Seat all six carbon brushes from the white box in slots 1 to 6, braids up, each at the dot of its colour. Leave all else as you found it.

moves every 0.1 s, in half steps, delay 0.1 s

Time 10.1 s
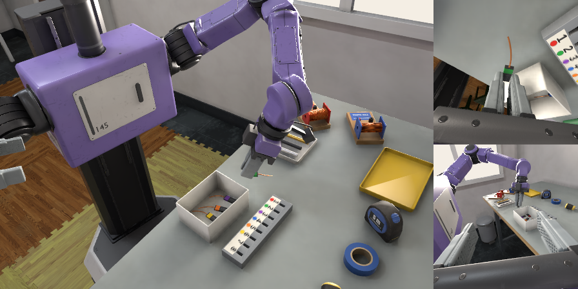C540 R404604370590513541543491410094e308651398 L507652400459591501495499400012e524578483

L508554511
L502538505
L498524504
L498514504
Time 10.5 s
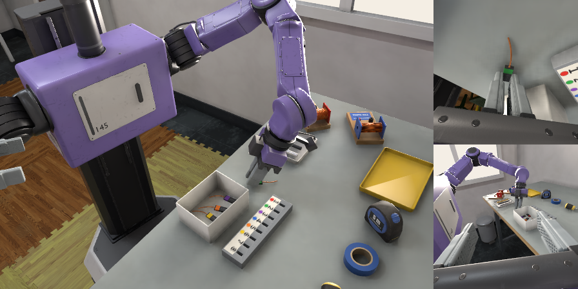C540 R404604370590513541543491410094e308651397 L509660402459591501499501400012e527582484

hold
hold
hold
hold
L497500501500500500510
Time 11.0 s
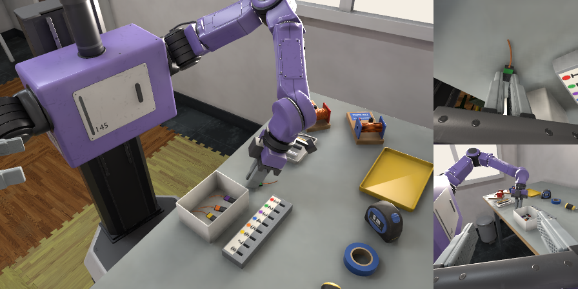C540 R404604370590513541543491410094e308651397 L509662402459591501499500400012e527582483

L497500501500500500506
hold
L498502504
hold
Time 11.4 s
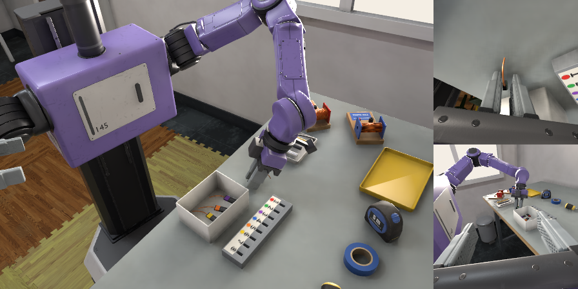C540 R404604370590513541543491410094e308651397 L509661402459591501499501400018e527582483

hold
hold
hold
L495484502493508497500
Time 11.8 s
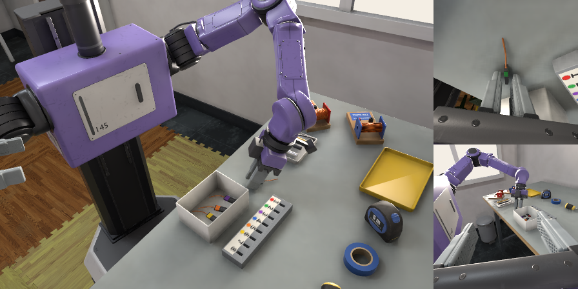C540 R404604370590513541543491410094e308651397 L509662402459591501499501400018e527582483

L493468501486518493500
L489444499478530490500
L487428500472540484500
L483424498468552480500
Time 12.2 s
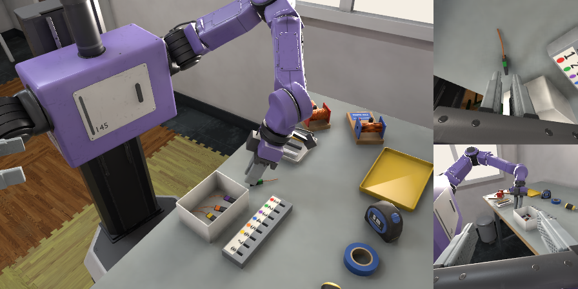C540 R404604370590513541543491410094e308651397 L508656401462593498489493401018e526581486

L481428498463562475500
L480448495462572473500
L480470495460580467500
L479490492462588464500
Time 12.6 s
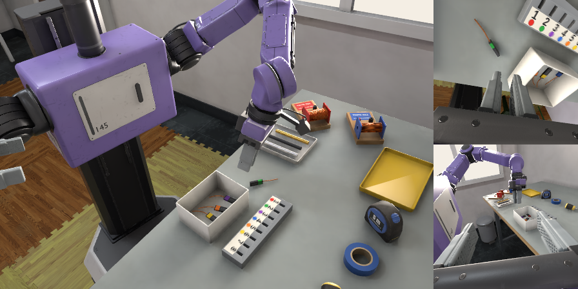C540 R404604370590513541543491410094e308651397 L505645401473596490455478414018e525577491

L480500490462594459500e494492495
L479504488466600455500
L480506486468606451500
L479504483473610449500
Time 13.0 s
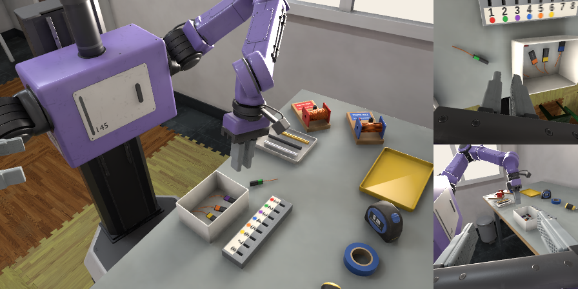C540 R404604370590513541543491410094e308651397 L502645399487597481414479453018e524575493

L481504480479614448500
L480502477484616446500
L479502474489618444500
L480500473496618443500
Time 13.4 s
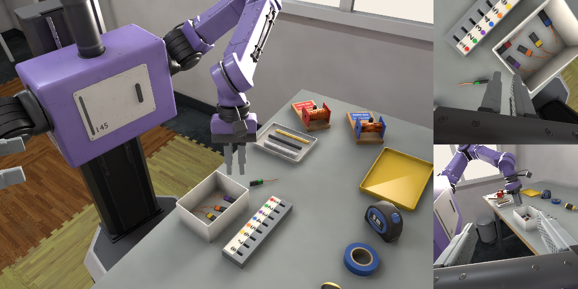C540 R404604370590513541543491410094e308651397 L500645395500596473401505515018e522573491

L479498470501618443500
L477496469506616445500
L475494468510614447500e470478439
L474494467515610450500
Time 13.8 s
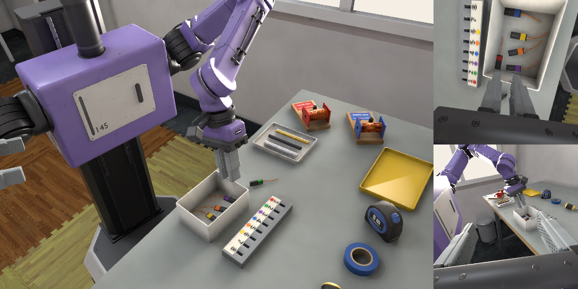C540 R404604370590513541543491410094e308651397 L497645390512595470436530570018e518569485

L472494466519608451500
L471496468522604455500
L471496468523598458500
L472496471525592463500
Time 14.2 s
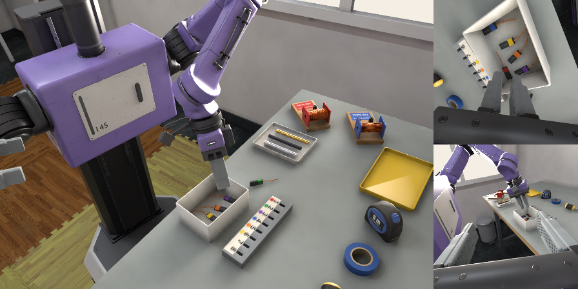C540 R404604370590513541543491410094e308651398 L492644385519594471494531595018e513565477

L471498473525586466500
L474498476525578472500
L475500479523570476500
L477500484520558481500
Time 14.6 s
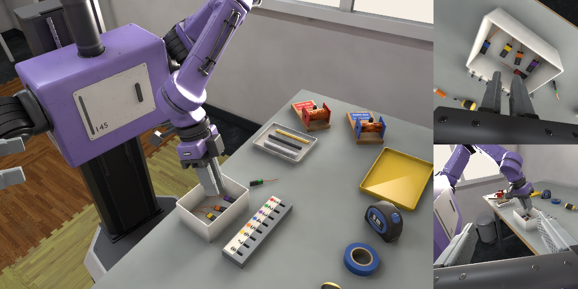C540 R404604370590513541543491410094e308651398 L488643380523594474543515589018e508563470

L480500486517550484500
L485502490512536488500
L489504495509526491500
hold
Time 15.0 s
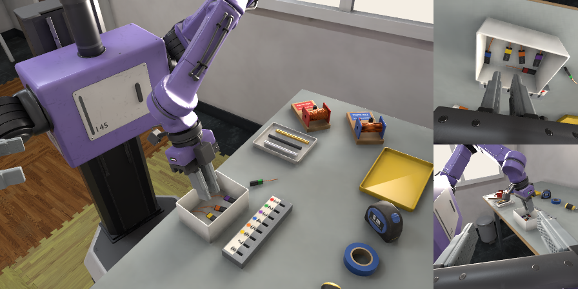C540 R404604370590513541543491410094e308651398 L486643378524594476565502576018e505563465

hold
hold
hold
hold
L496510503493500492500
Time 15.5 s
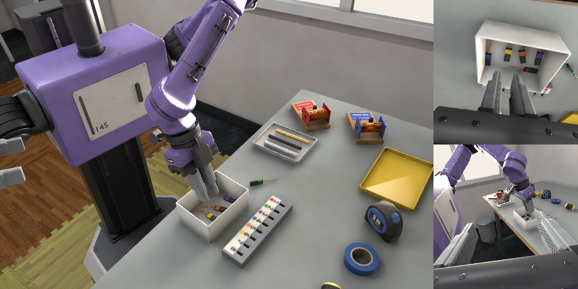C540 R404604370590513541543491410094e308651398 L485644377525594476569500573018e504563464

L496522503484498483500
L494540504478498476500
L494552504476498475500
L494562504483498481500e472506462
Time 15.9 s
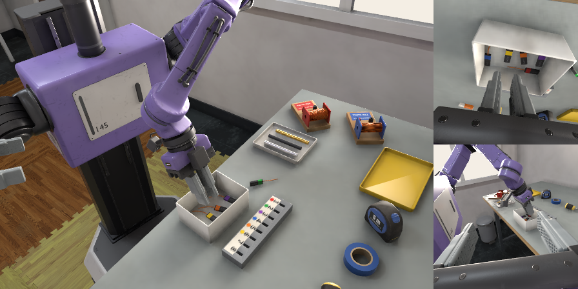C540 R404604370590513541543491410094e308651398 L485647377533589470568500573018e502562464

L496566503
L498560504
L498550504
L498536504
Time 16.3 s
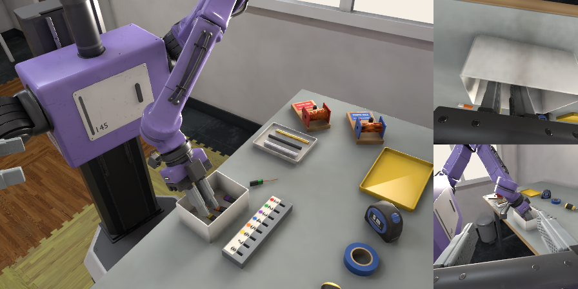C540 R404604370590513541543491410094e308651397 L485657377539585465567500574018e498562459

L496522503
hold
L499506502
hold
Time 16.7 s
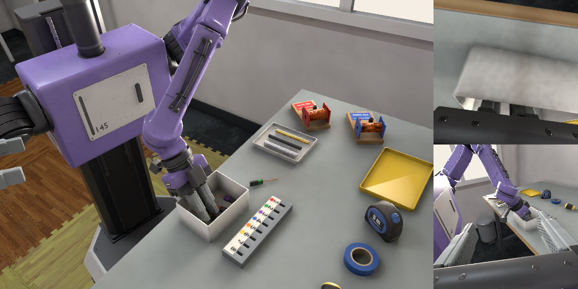C540 R404604370590513541543491410094e308651397 L484661377539585465567500574018e498564457

L499502502500500500490
hold
hold
hold
L499502502500500500496
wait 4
L499486502
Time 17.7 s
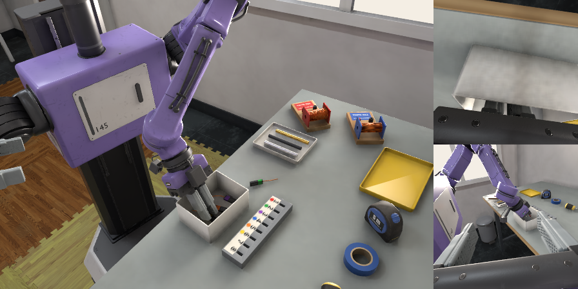C540 R404604370590513541543491410094e308651397 L484661377539585465567500574012e498564457

L501468503497498501500
L504442500493492510500
L510426498488482521500
L517416493481468535500
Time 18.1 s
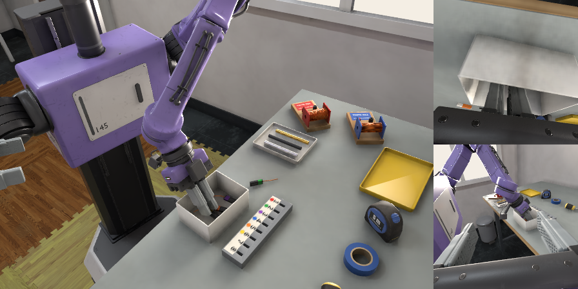C540 R404604370590513541543491410094e308651397 L485655377538585464566503575012e498563459

L524416492477458549500
L530432488473446565500
L534452485472438577500
L536478484473430589500
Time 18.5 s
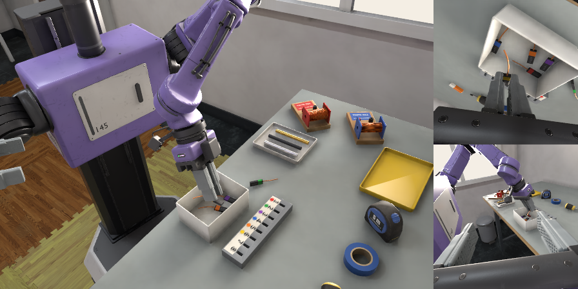C540 R404604370590513541543491410094e308651397 L489642375523589460542528586012e507563470

L537496482475426597500
L536508482481426604500
L533512483488426608500
L531512482494432608500
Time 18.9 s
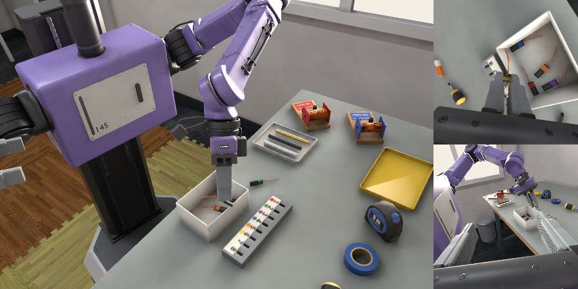C540 R404604370590513541542491410094e308651397 L494641372493587452485547587012e522576479

L528512483498438606500
L524514483501448598500
L519518485504456588500
L512522488506468571500
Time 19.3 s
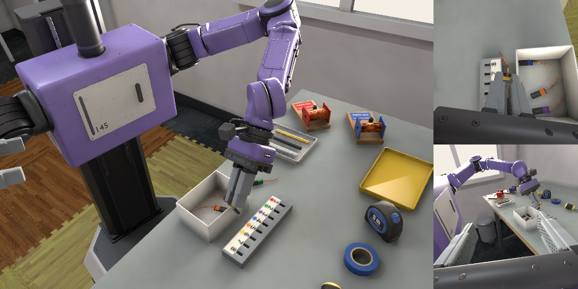C540 R404604370590513541542491410094e308651397 L499643369463574444436524574012e531592484

L508526493505478554500
L504520497504486533500
hold
hold
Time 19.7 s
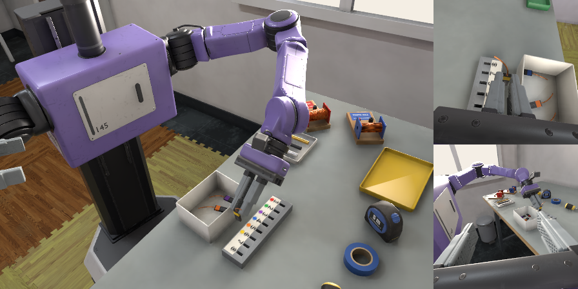C540 R404604370590513541543491410094e308651397 L500647368450563441424501565012e534602486

L499502502499500502500
hold
hold
hold
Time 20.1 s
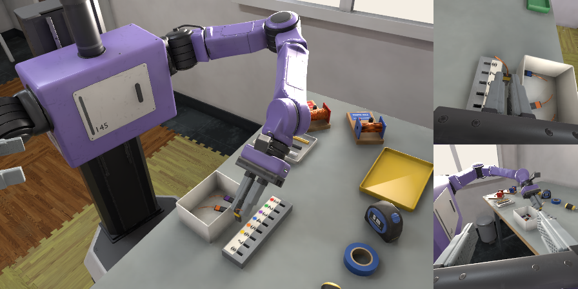C540 R404604370590513541543491410094e308651397 L500647368449563441424500565012e534603486

L504506495
L511510487e496506467
L520518476
L528522469
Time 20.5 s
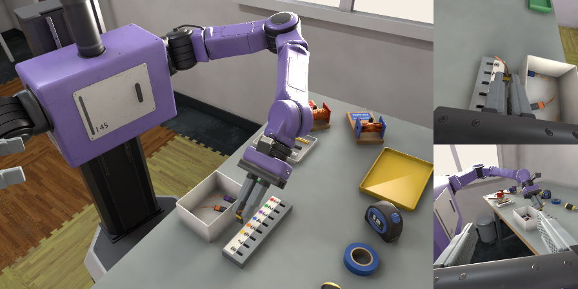C540 R404604370590513541543491410094e308651397 L502648366449563441424500565012e534603485

L528522469
L526518473
L517516484
L508514493
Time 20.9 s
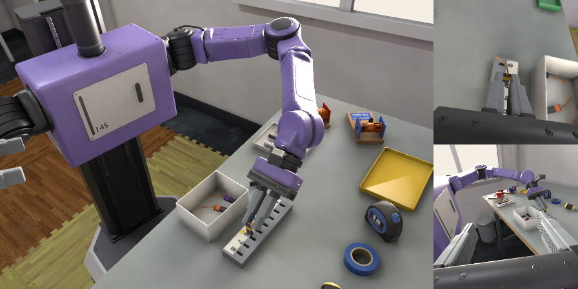C540 R404604370590513541543491410094e308651398 L506651361449563441424500565012e534605480

L501510498
L499508502
L499508502
L499510502
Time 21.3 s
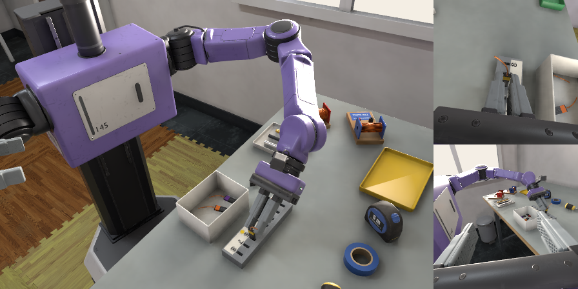C540 R404604370590513541543491410094e308651398 L507652360449562441424500565012e533606479

hold
hold
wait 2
L498506504
L498510504500500500510
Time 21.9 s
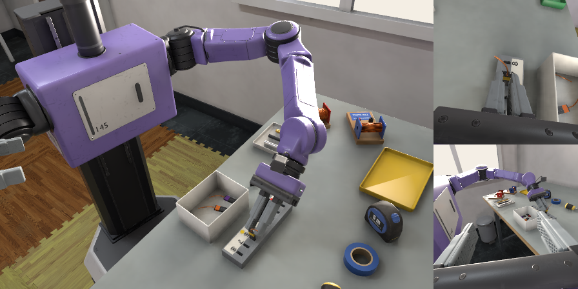C540 R404604370590513541543491410094e308651398 L507653360449563441424500565012e533606479

L498512504500500500506
hold
hold
hold
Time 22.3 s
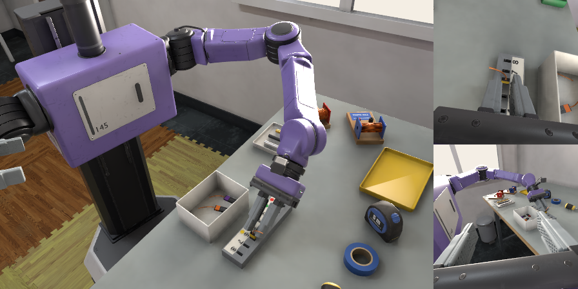C540 R404604370590513541543491410094e308651398 L507655360449562441424500565018e534607479

hold
hold
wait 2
L498484517499504484500
L499466530500510467500
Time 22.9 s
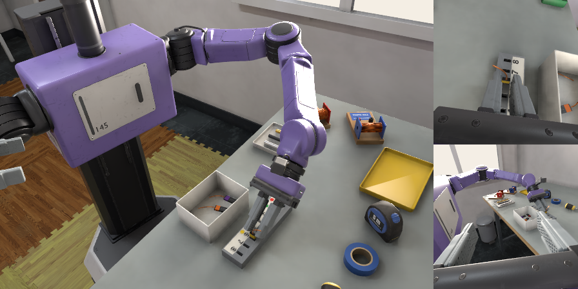C540 R404604370590513541543491410094e308651398 L507655360449563441424500565018e534607479

L497444547501520443500
L490434557503530424500
L479440561509540409500
L470452559514550398500
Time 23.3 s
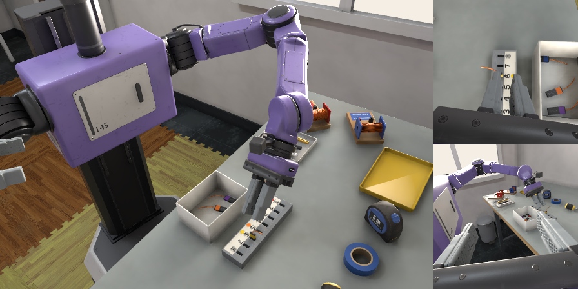C540 R404604370590513541543491410094e308651398 L507647367464576446435522573018e532597482

L458468555523558393500e431376454
L451478552530566392500
L446484547539568397500
L447490546545568406500
